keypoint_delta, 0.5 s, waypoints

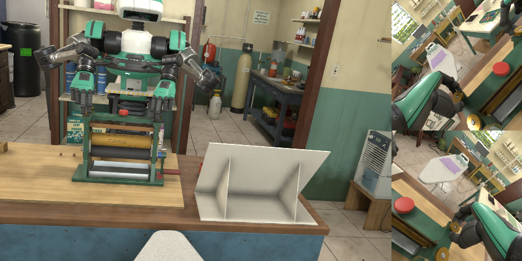R -346 350 1151, -1 100 0, 20 0 -98, 20, tips 16 29 124, 23 64 125, 6 63 124, -10 43 56, -22 42 51. L -98 350 1180, 0 100 0, 13 0 99, 21, tips 15 -28 124, 24 -64 126, 7 -65 126, -10 -43 56, -22 -42 51. Base. Camera 630, 4 31 95, 99 -12 0

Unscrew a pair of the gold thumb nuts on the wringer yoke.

R500502500486499469516499530t500514496i499493498m500496499r500500500l500500500 L500500500476500476527500523t501499500i500502499m500502499r500501503l501501503 B500500500
